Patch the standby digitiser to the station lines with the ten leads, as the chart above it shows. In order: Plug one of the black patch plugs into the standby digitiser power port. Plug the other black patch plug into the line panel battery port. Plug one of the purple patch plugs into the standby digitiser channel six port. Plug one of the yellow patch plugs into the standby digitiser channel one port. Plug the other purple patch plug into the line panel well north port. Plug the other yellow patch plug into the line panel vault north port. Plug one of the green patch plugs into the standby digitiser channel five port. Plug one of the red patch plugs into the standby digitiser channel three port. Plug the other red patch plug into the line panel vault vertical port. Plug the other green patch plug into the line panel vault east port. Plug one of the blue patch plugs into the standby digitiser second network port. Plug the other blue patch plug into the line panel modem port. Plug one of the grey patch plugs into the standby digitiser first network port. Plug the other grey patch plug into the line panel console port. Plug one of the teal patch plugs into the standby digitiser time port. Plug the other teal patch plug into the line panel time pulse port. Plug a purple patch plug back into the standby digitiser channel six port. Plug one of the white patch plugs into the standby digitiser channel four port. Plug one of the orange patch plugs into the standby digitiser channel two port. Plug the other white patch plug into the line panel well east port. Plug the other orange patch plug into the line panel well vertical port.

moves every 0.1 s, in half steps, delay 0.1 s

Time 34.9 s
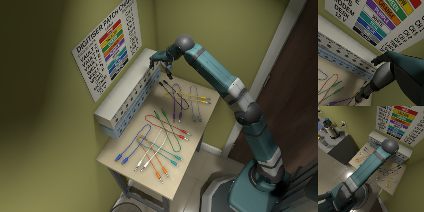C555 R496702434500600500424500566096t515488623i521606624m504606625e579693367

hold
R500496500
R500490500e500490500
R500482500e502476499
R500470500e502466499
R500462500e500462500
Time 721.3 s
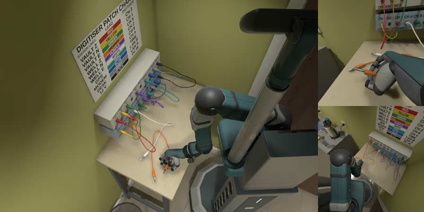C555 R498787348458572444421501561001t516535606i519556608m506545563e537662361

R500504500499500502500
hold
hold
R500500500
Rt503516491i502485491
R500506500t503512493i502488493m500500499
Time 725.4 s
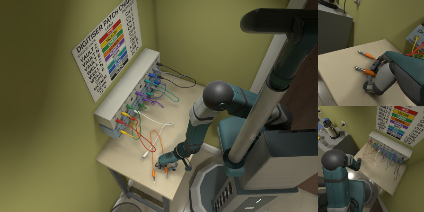C555 R498792349497598481401500514009t517530606i518564608m506544575e543654360

R501500498515482500500t500504500i500495500
R499500498525466498500t500505500
R499500498519476499500i500495500
R500498500506492500500i501495500
Rt500498500i500498499
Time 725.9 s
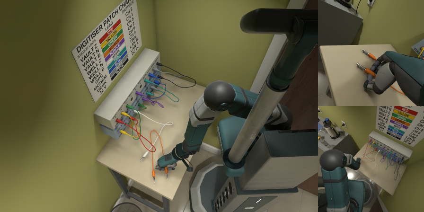C555 R498792349500600493400500496003t517533606i518560608m506544574e543653359

Rt501500499i501497498m500500498
Rt501504497i501496496m500500497
Rm500500497
Rt500506497i500495498m500500497
Rt500505498m500500497
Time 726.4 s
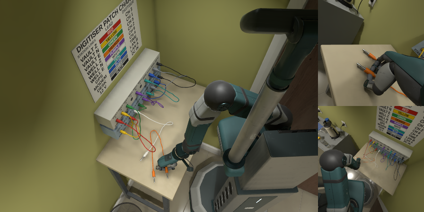C555 R498792349500600493400500496002t518534606i519558607m507544572e544653359

Ri501495499m500500497
Rm500500497
Rm500500497
R500500500498504499500
R500502500485520500500t500503498m500500497
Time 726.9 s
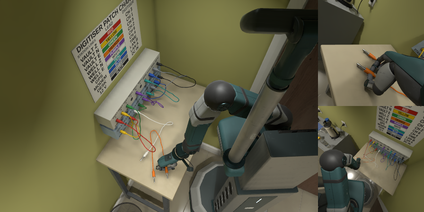C555 R498792349500600493400500496002t518534606i519558608m507544567e544653359

R499502502472538503500m500500497
R501500502466546506500
R501502502463546507500t500503499m500501498
R501502502462542511500i500496498
R499502504462540517500
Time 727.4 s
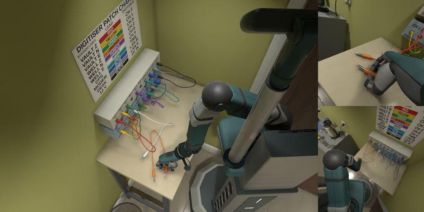C555 R498792348491595470404500529002t518534606i519558608m507544564e542655360

R499504504461538521500
R499504502463532522500i501496498
R500504500476518514500
hold
hold
